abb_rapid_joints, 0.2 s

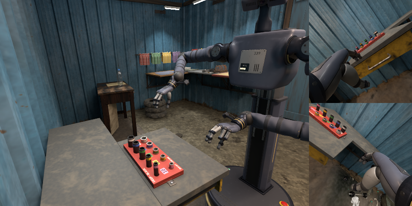R joints 12 86 -41 131 15 -41 74, 457 -330 887, 26 2 -97, 96 8 26, 78, tips 15 0 124, 24 93 125, 7 93 125, -10 40 66, -22 39 59. L joints 15 28 -80 115 -58 -79 89, 411 39 790, 65 -2 -76, -76 2 -65, 78, tips 15 0 124, 24 -93 125, 6 -93 125, -10 -40 66, -21 -39 60. Torso joints 685. Base. Camera 975 490 1207, -47 -83 -29, -86 51 -5
T_ROB_R: MoveAbsJ [12.4,86.4,-40.9,130.7,14.9,-40.9,73.8], vmax, fine, tool0;
T_ROB_R: g_MoveTo 77.6;
T_ROB_R: Set_thumb [14.6,0.2,124.2];
T_ROB_R: Set_index [23.5,92.8,125.4];
T_ROB_R: Set_middle [6.7,92.8,125.1];
T_ROB_R: Set_ring [-10.2,40.2,66.0];
T_ROB_R: Set_little [-21.8,39.3,59.2];
T_ROB_L: MoveAbsJ [14.7,28.5,-80.4,114.7,-58.3,-78.7,88.7], vmax, fine, tool0;
T_ROB_L: g_MoveTo 77.8;
T_ROB_L: Set_thumb [14.9,-0.2,124.5];
T_ROB_L: Set_index [24.0,-92.8,125.4];
T_ROB_L: Set_middle [6.2,-93.4,125.3];
T_ROB_L: Set_ring [-10.0,-40.0,66.1];
T_ROB_L: Set_little [-21.1,-39.0,59.7];
Set_torso [684.8];
Set_base [0.0,0.0,0.0];

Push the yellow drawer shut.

T_ROB_R: MoveAbsJ [12.4,86.5,-40.9,130.8,14.9,-40.9,73.8], vmax, fine, tool0;
T_ROB_R: Set_thumb [14.7,0.3,124.2];
T_ROB_R: Set_index [23.5,92.9,125.3];
T_ROB_R: Set_middle [6.6,93.0,125.1];
T_ROB_R: Set_ring [-10.4,40.5,65.5];
T_ROB_R: Set_little [-21.4,39.3,58.8];
T_ROB_L: MoveAbsJ [13.3,32.7,-80.7,120.9,-56.9,-79.9,86.9], vmax, fine, tool0;
T_ROB_L: g_MoveTo 77.7;
T_ROB_L: Set_thumb [14.9,-0.3,124.5];
T_ROB_L: Set_index [24.0,-93.4,125.3];
T_ROB_L: Set_middle [6.1,-93.0,125.2];
T_ROB_L: Set_ring [-10.1,-40.2,65.3];
T_ROB_L: Set_little [-20.8,-38.9,59.8];
